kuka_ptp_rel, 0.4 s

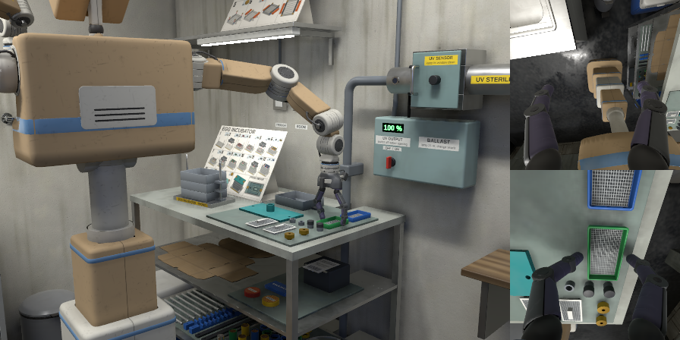R joints 105 101 118 68 49 12 -89, -177 -645 30, 0 1 -100, -100 -7 0, 67, tips 0 -26 146, 0 58 147. L joints 142 1 -129 81 -61 55 -103, 431 124 398, 0 0 -100, -1 -100 0, 126, tips 0 75 146, 0 -74 147. Torso joints 636. Base. Camera -1263 429 458, 80 -58 -18, -59 -81 -1

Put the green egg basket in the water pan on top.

R: GRIP(38.8)
R: SET_thumb({thumb_x 0.0, thumb_y 6.1, thumb_z 1.0})
R: SET_index({index_x 0.0, index_y -12.9, index_z 0.0})
